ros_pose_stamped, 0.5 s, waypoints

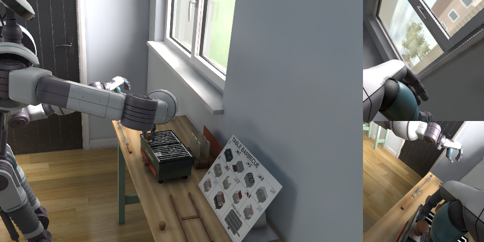R 617 -8 160, -1 0 -100, -9 100 1, 6, tips 9 40 153, 34 77 155, 9 56 87. L 649 550 184, 60 41 -69, -56 -40 -73, 24, tips 22 -36 153, 30 -80 155, 6 -81 155. Base. Camera 42 -1601 1053, 38 82 -43, 92 -39 7
right_pose: {position: {x: 0.6173, y: -0.0084, z: 0.1601}, orientation: {x: 0.044, y: -0.999, z: -0.003, w: 0.004}}
right_gripper: {position: 0.0058}
right_thumb: {thumb_x: 0.0091, thumb_y: 0.0401, thumb_z: 0.1534}
right_index: {index_x: 0.0339, index_y: 0.0769, index_z: 0.1548}
right_middle: {middle_x: 0.0086, middle_y: 0.0558, middle_z: 0.0871}
left_pose: {position: {x: 0.6491, y: 0.5502, z: 0.1836}, orientation: {x: -0.815, y: 0.423, z: -0.188, w: 0.348}}
left_gripper: {position: 0.0245}
left_thumb: {thumb_x: 0.0216, thumb_y: -0.0355, thumb_z: 0.1533}
left_index: {index_x: 0.0300, index_y: -0.0803, index_z: 0.1545}
left_middle: {middle_x: 0.0060, middle_y: -0.0805, middle_z: 0.1545}
base: {forward: 0.0000, left: 0.0000, turn_left: 0.000}

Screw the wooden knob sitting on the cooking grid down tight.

right_pose: {position: {x: 0.6169, y: -0.0087, z: 0.1606}, orientation: {x: 0.043, y: -0.999, z: -0.002, w: 0.004}}
right_gripper: {position: 0.0000}
right_thumb: {thumb_x: 0.0231, thumb_y: 0.0415, thumb_z: 0.1519}
right_index: {index_x: 0.0241, index_y: 0.0764, index_z: 0.1532}
right_middle: {middle_x: 0.0086, middle_y: 0.0558, middle_z: 0.0872}
left_pose: {position: {x: 0.6489, y: 0.5501, z: 0.1839}, orientation: {x: -0.815, y: 0.423, z: -0.188, w: 0.349}}
left_thumb: {thumb_x: 0.0216, thumb_y: -0.0356, thumb_z: 0.1533}
left_index: {index_x: 0.0301, index_y: -0.0809, index_z: 0.1543}
base: {forward: 0.0002, left: 0.0000, turn_left: 0.000}
